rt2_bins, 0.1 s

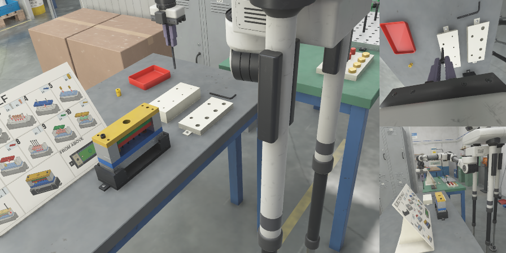R 681 -201 220, -1 0 -100, -100 -1 1, 12. Base. Camera -157 702 698, 55 -62 -56, -79 -61 -10

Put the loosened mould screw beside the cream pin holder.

0 128 128 116 128 128 128 255 128 128 128
